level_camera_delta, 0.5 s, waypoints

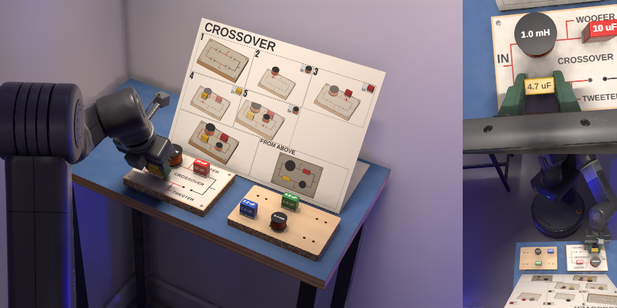R -112 890 1094, 22 89 40, 87 0 -48, 31. Base. Camera 935, 3 61 79, 100 -5 0

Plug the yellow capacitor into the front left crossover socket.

R499507500499500500469 B500500500
